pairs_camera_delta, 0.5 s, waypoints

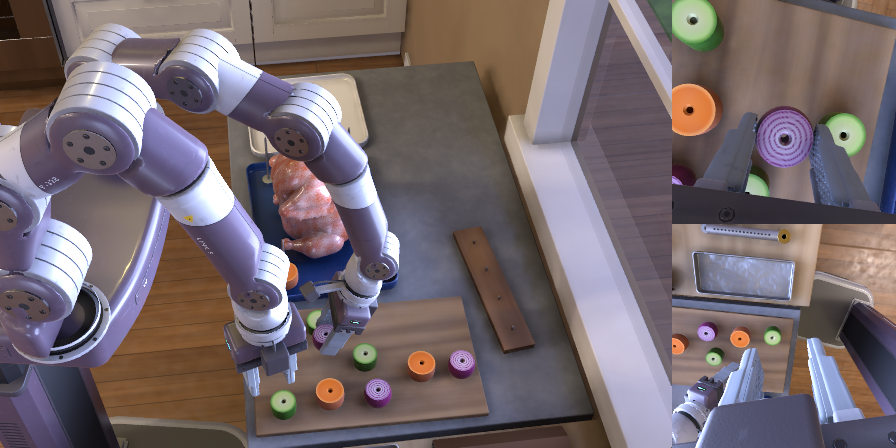R -89 207 1222, 0 65 76, -92 30 -25, 40. L -15 195 1576, -37 65 66, -14 -74 65, 45. Base. Camera 2195, 0 -65 -76

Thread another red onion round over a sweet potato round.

R: position x=+0 y=-1 z=+0 | L: position x=-25 y=-133 z=+14 rotation rx=+0.3 ry=+12.1 rz=+13.4 grip=-2 | base forward=+0 left=-1 turn_left=+0.0
